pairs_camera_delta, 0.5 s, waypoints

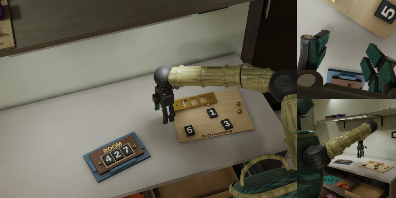R 68 61 1989, 2 65 76, 40 69 -60, 73. Camera 2471, -3 -65 -76

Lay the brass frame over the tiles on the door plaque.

position x=+141 y=-75 z=+106 rotation rx=+0.4 ry=+6.3 rz=+7.0
